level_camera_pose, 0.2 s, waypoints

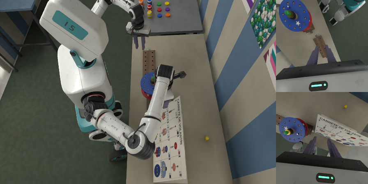R 57 911 450, 0 100 0, 22 0 -98, 48. L -62 911 831, 0 100 0, -95 0 30, 30. Base. Camera 1226, -7 87 49, 100 8 0
R514728362500600500522500402048 L484728458500600500405500530030 B500500500

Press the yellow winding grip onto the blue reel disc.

B500500553
